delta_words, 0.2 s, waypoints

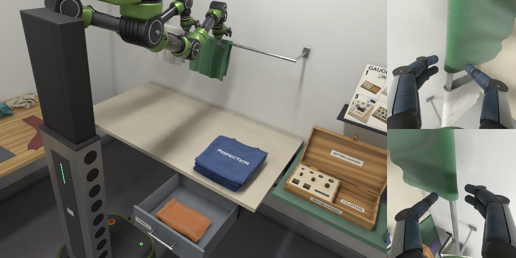R 231 472 1754, 46 59 67, 34 -81 48, 50, tips 0 -34 146, 12 33 147, -12 33 146. L 49 474 1882, 46 59 67, -34 81 -49, 50, tips 0 34 145, 12 -33 146, -12 -33 146. Base. Camera 1854, 4 53 84, 100 -8 0

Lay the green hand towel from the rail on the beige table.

R right 6 down 8 away 9 open 1t500501499i500500500m500500500 L right 6 down 7 away 9 open 1t500501500i500500500m500500500
